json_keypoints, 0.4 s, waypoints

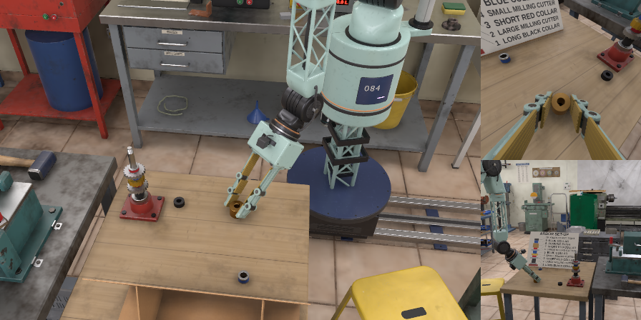R 584 -584 33, 30 -57 -77, -88 -47 0, 41. Base. Camera 1429 -724 994, -73 13 -68, 17 99 0
{"arm": {"points": [547.5, -516.5, 125.3, 610.9, -569.9, 33.4, 557.1, -598.9, 33.4]}, "base": [0.0, 0.0, 0.000]}

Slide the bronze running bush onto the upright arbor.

{"arm": {"points": [545.1, -521.6, 149.1, 604.3, -576.7, 56.9, 559.4, -601.3, 57.0]}, "base": [0.0, 0.2, 0.000]}
